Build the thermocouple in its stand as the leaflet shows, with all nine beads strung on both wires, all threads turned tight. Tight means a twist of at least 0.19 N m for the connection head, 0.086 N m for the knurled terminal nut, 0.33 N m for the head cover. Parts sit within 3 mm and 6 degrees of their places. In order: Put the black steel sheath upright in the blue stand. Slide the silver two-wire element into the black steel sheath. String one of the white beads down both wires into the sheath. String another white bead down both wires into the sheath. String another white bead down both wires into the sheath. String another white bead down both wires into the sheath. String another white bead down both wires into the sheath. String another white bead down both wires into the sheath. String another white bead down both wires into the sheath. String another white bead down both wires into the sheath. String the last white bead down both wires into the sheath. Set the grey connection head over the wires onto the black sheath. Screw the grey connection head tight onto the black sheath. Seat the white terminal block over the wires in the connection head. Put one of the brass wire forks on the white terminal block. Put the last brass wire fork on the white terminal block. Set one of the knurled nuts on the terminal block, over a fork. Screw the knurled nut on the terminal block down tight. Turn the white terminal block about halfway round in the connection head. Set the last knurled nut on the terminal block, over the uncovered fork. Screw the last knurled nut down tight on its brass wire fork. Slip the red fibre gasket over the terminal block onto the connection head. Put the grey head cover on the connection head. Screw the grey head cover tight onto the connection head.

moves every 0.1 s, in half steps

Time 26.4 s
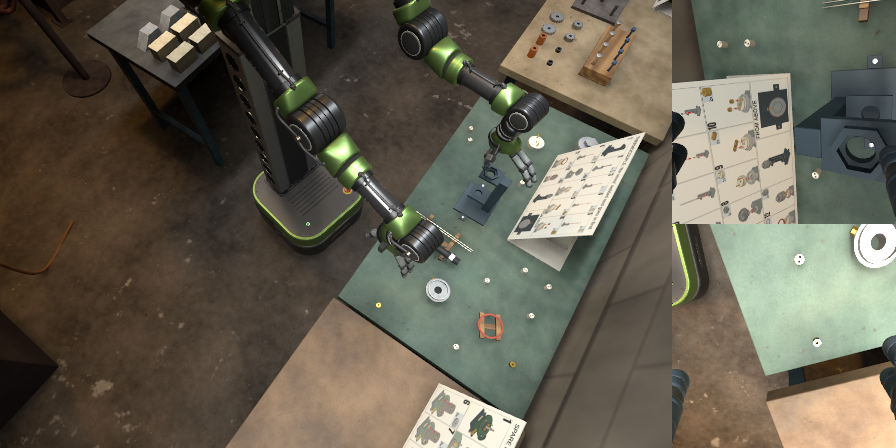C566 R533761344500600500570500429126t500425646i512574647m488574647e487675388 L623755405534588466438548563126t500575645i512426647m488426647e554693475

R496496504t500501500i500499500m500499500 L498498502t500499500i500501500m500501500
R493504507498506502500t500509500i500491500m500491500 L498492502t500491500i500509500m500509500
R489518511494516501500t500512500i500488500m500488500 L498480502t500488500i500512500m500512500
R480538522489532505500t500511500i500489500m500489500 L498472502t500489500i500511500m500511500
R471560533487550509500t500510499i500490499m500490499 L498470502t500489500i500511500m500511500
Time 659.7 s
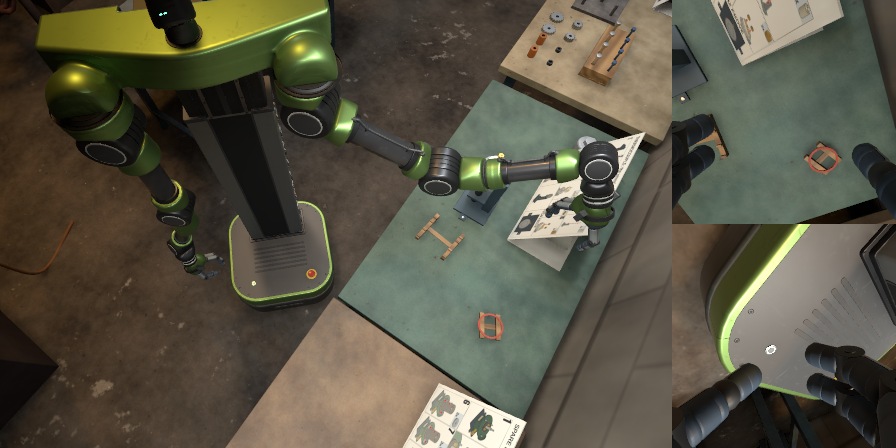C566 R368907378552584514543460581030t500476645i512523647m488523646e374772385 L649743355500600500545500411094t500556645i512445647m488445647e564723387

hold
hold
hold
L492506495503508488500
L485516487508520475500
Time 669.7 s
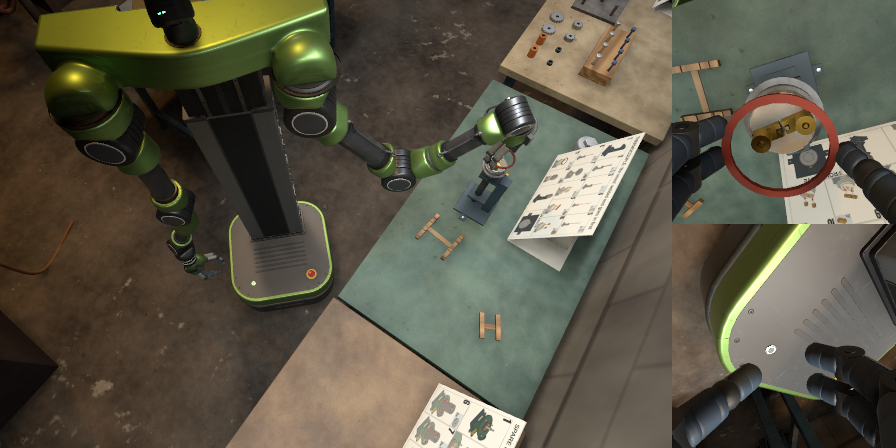C566 R368907379552584514543460581030t500476645i512523647m488523646e374772385 L618748415500600500584500555071t500543645i512455647m488454647e542752405

L498514504
L498506502500498500500
hold
hold
hold
L500508502500500498500
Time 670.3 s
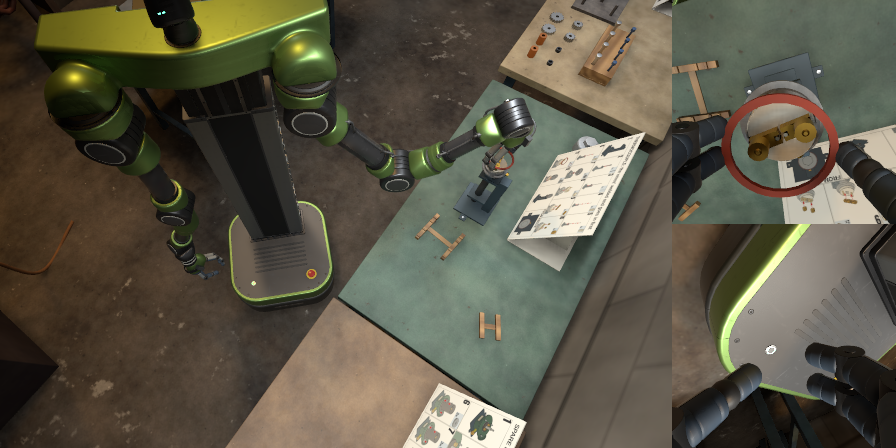C566 R368907379552584514543460581030t500476645i512523647m488523646e374772385 L618750415500600500583500556071t500543645i512455647m488454647e541753405

L500518502
L500528502
L498534502
L498536502
L498532502
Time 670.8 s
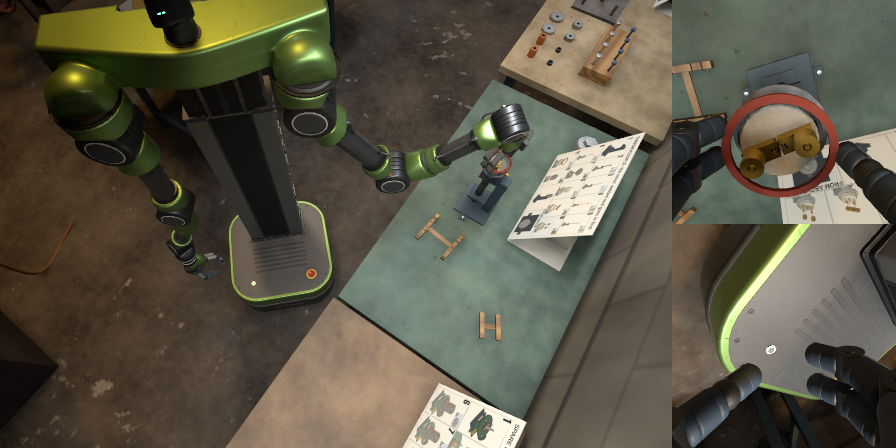C566 R368907379552584514543460581030t500476645i512523647m488523646e374772385 L619755416500600500583500555071t500543645i512455647m488454647e537755405

L498520502
hold
hold
hold
L496502500498500498500
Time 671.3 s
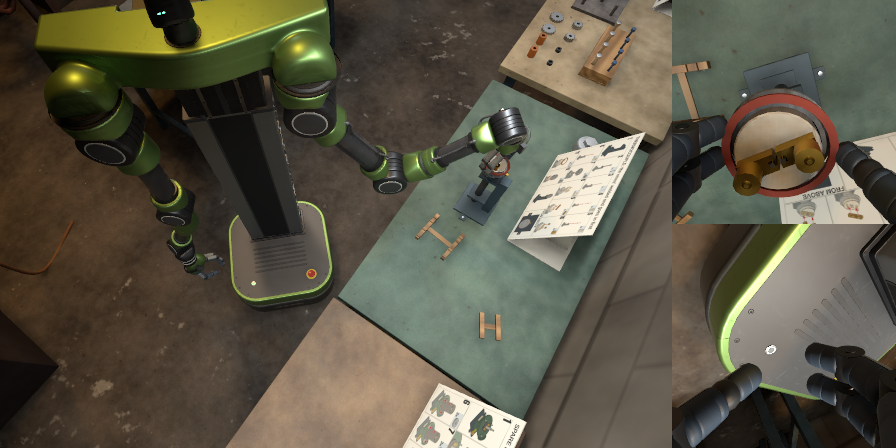C566 R368907379552584514543460581030t500476645i512523647m488523646e374772385 L619759416501600500583499555071t500543645i512455647m488454647e536756405

L496506500
L496508500
L498510500
L498512500
L498510502
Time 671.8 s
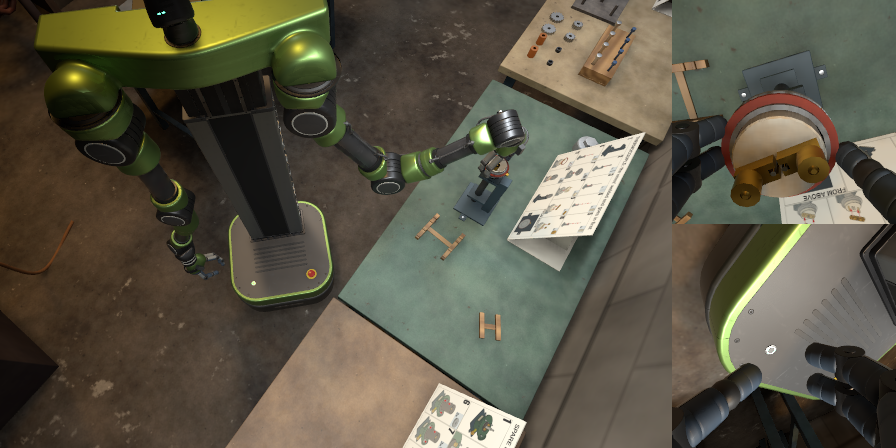C566 R368907379552584514543460581030t500476645i512523647m488523646e374772385 L619761416501600499583499556071t500543645i512455647m488454647e535757405

L498506502
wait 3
Lt500497500i500503500m500503500
Lt500501500i500501500m500501500
Lt500502500i500499500m500498500
Lt500503500i500497500m500497500
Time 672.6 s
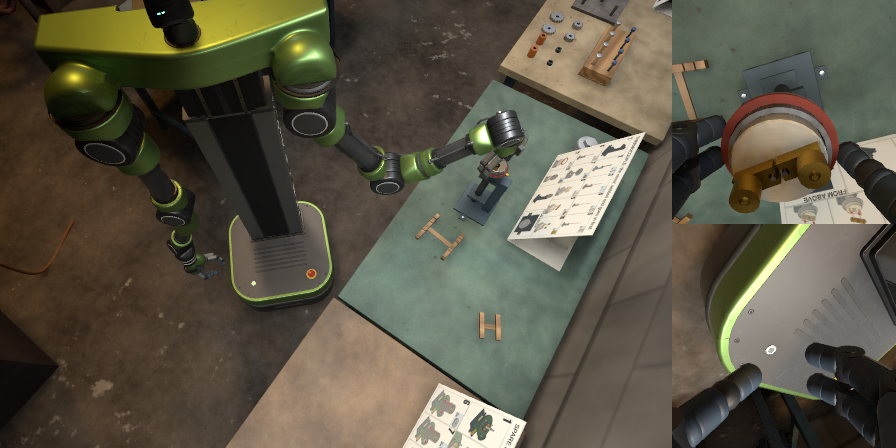C566 R368907379552584514543460581030t500476645i512523647m488523646e374772385 L619761416501600499583499555074t500545646i512453646m488453647e534757405

Lt500504500i500496500m500496500
Lt500508500i500493500m500493500
Li500495500m500496500
Li500498500m500498500
hold
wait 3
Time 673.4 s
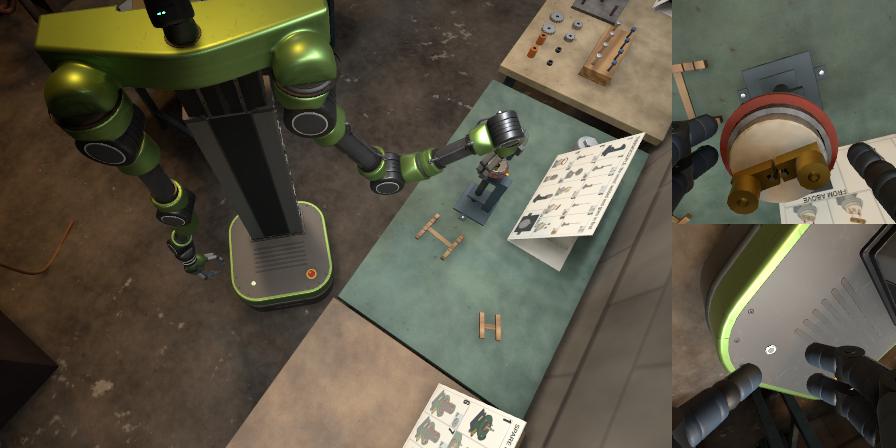C566 R368907379552584514543460581030t500476645i512523647m488523646e374772385 L619762416501600499583499555088t500553646i512448647m488447647e534757405

L496488500t500502500i500499500
L496472500
L499448488t500501500
L505426470
L509412449
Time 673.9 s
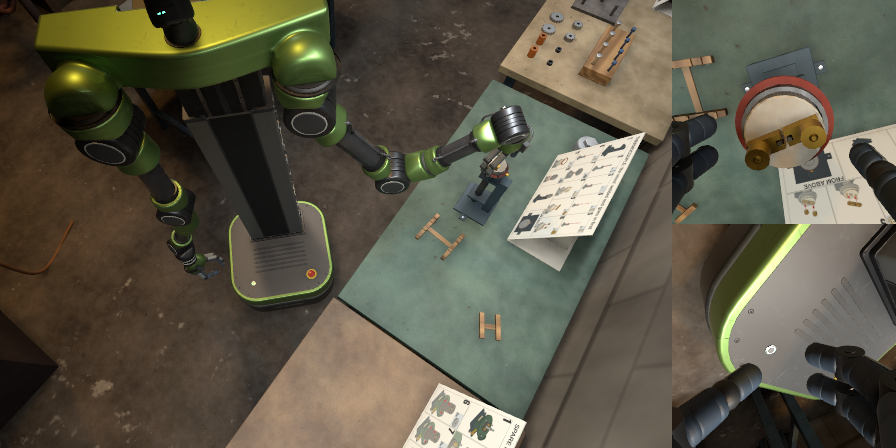C566 R368907379552584514543460581030t500476645i512523647m488523646e374772385 L619753413501600499583499555090t500554646i512447647m488447647e538755404

L511410433
L509420433
L507438444
L503460464
L502478482
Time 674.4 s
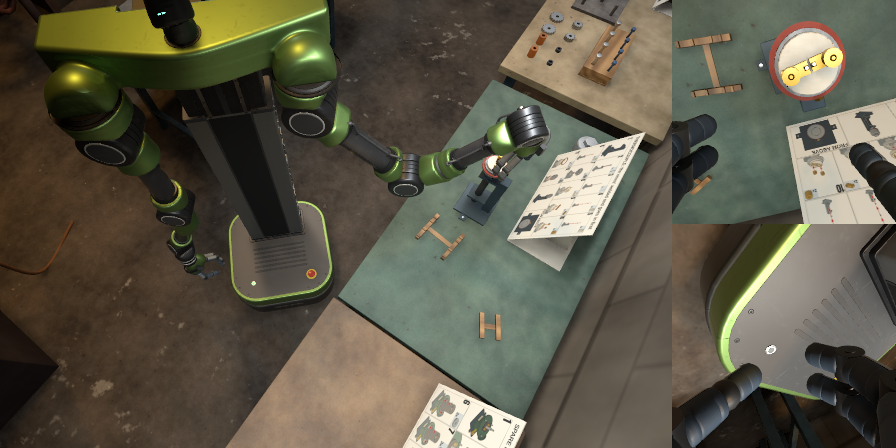C566 R368907379552584514543460581030t500476645i512523647m488523646e374772385 L621740401501600500583499556090t500554646i512447647m488447647e547747398

L499490494
hold
hold
hold
B499501500
B496504500
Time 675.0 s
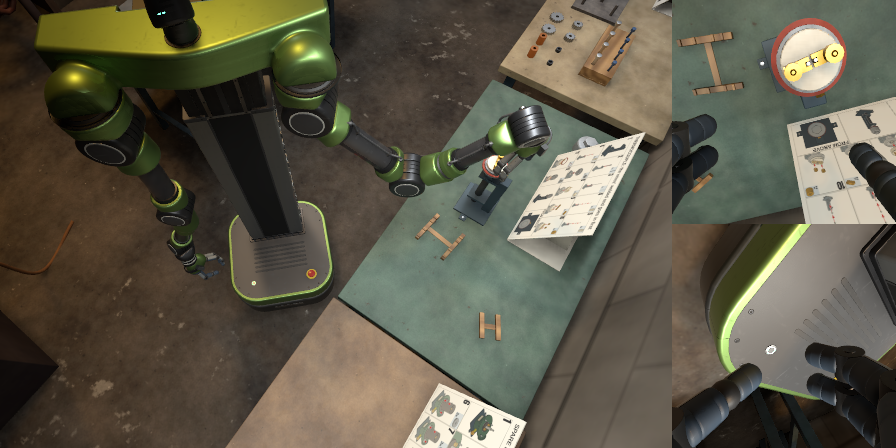C566 R368907379552584514543460581030t500476645i512523647m488523646e374772385 L621739401501600500583499555090t500554646i512447647m488447647e548746398

B492508500
B488513500
B484517500
L502500504 B480521500
B476524500
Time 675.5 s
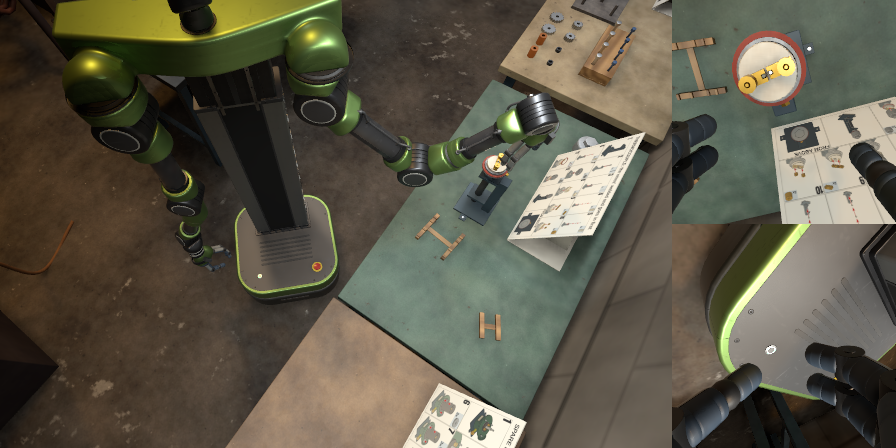C566 R375907389552584514543460581030t500476645i512523647m488523646e380772393 L629739411501600499583499555090t500554646i512447647m488447647e554746406

B472528500
B469532500
B466535500
B462538500
B459541500
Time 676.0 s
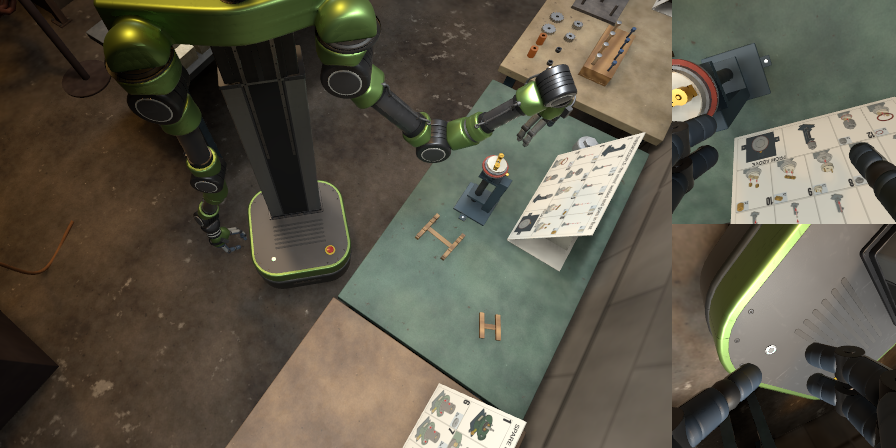C566 R390907411552584514543460581030t500476645i512523647m488523646e395772414 L644739433501600500583499555090t500554646i512447647m488447647e569746427

B458544500
B456546500
B453547500
B452549500
B451550500
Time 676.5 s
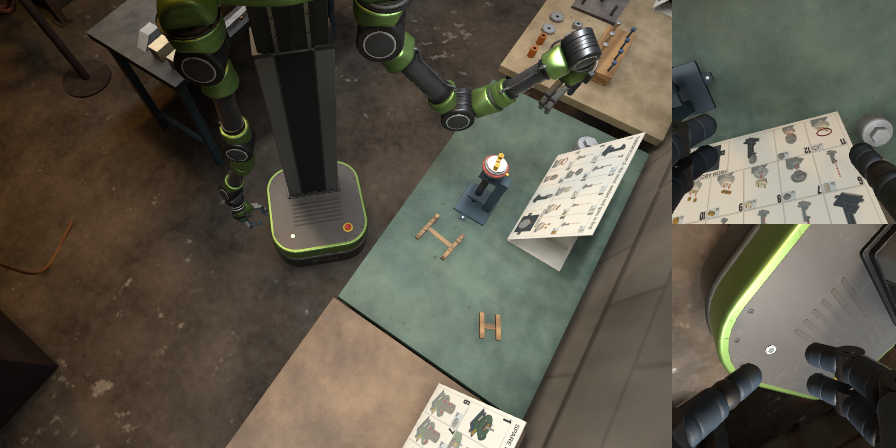C566 R409907437552584514543460581030t500476645i512523647m488523646e416772443 L663739459501600499583499555090t500554646i512447647m488447647e589746456

B450551500
B449552500
B449552500
B450551500
B451551500
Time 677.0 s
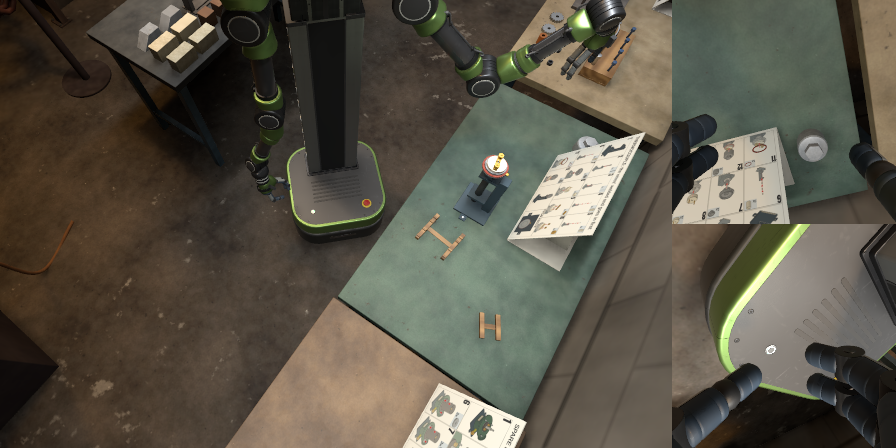C566 R433907470552584514543461581030t500476645i512523647m488523646e439772476 L687739492501600499583499555090t500554646i512447647m488447647e613746489

B451550500
B452549500
B454547500
B456545500
B458543500
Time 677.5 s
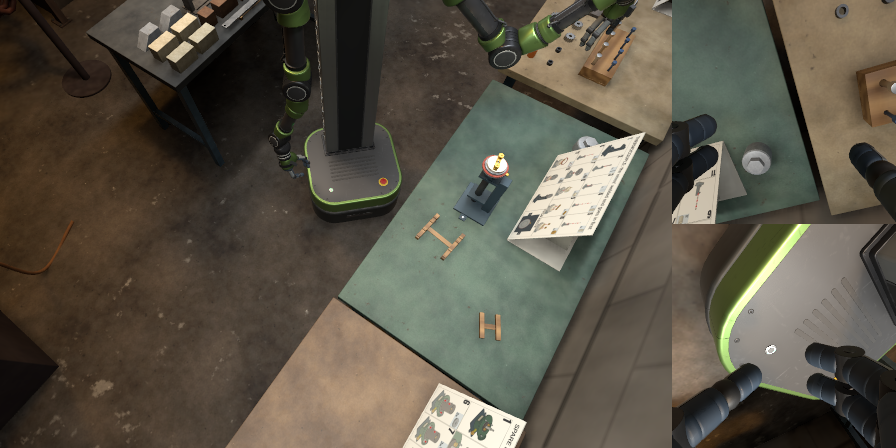C566 R454907500552584514543461581030t500476645i512523647m488523646e460772506 L708739522501600499583499555090t500554646i512447647m488447647e634746519

B461540500
B463537500
B466534500
B470531500
B474527500
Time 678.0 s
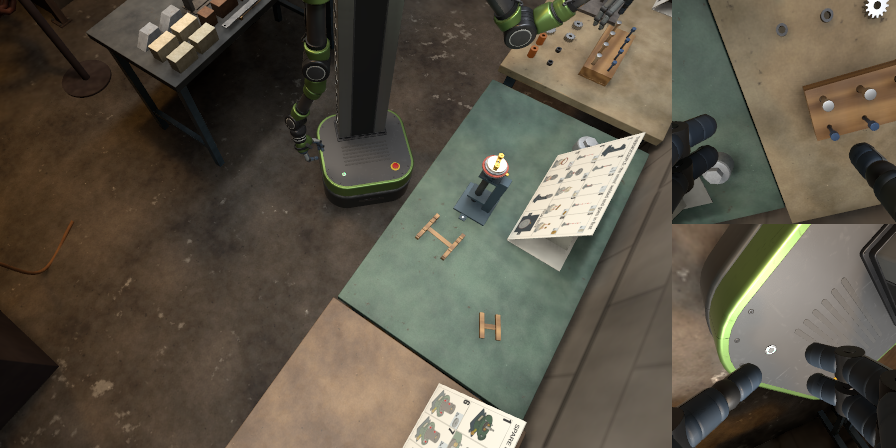C566 R471907523552584513543461581030t500476645i512523647m488523646e477772529 L724739546501600499583499555090t500554646i512447647m488447647e651746542

B477524500
B480520500
B484516500
B489511500
B493507500
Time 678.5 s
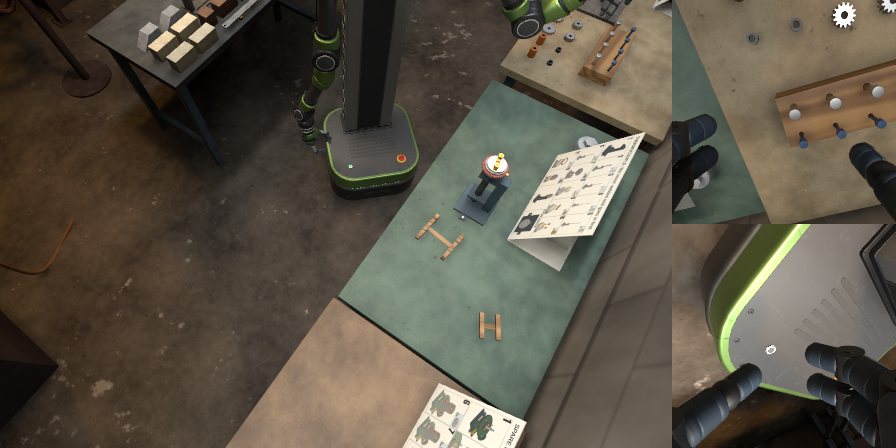C566 R479907535552584513543461581030t500476645i512523647m488523646e485772541 L733739558501600499583499555090t500554646i512447647m488447647e659746553

hold
hold
hold
hold
hold
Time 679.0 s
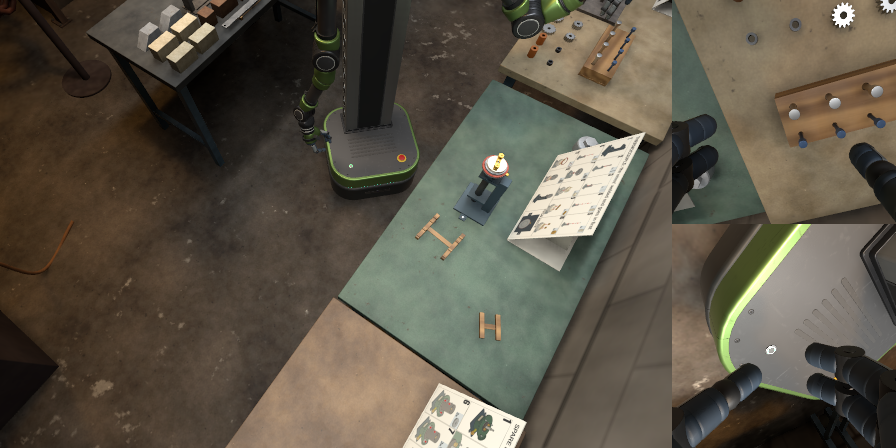C566 R479907535552584514543460581030t500476645i512523647m488523646e486772541 L733739557501600499583499555090t500554646i512447647m488447647e659746554

hold
hold
hold
L501484494502500496500
L504466484507498493500
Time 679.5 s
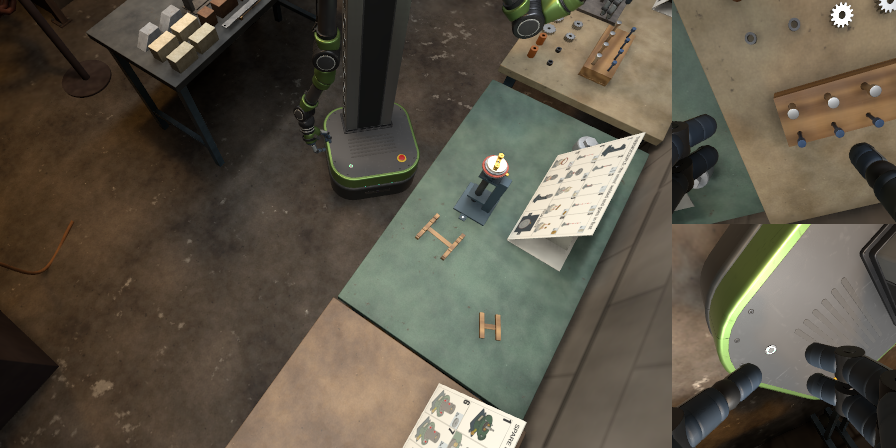C566 R479907535552584514543460581030t500476645i512523647m488523646e486772541 L734738557502600500583498555090t500554646i512447647m488447647e660746554

L507440473512496485500
L508418459514494479500
L506398438514492475500
L504388418515492473500
L502396396510494475500
